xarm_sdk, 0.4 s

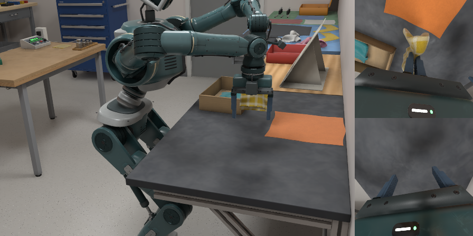R 477 -271 911, 0 0 -100, 99 14 0, 91. L 443 -25 938, 0 0 -100, 17 -99 0, 5. Base. Camera 689 -1390 1358, -35 86 -37, 93 36 -4
right.set_servo_cartesian([476.8, -270.8, 911.4, -180.0, 0.3, 98.2])
right.set_gripper_position(704)
left.set_servo_cartesian([442.9, -24.8, 938.3, 179.9, -0.2, 9.7])
left.set_gripper_position(35)
base.move(0.0, 0.0, 0.0)

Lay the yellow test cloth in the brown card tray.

right.set_servo_cartesian([476.6, -270.8, 911.3, -180.0, 0.3, 98.2])
left.set_servo_cartesian([357.5, -18.3, 933.4, 179.7, 0.2, -0.2])
left.set_gripper_position(50)
base.move(0.0, -0.2, 0.0)
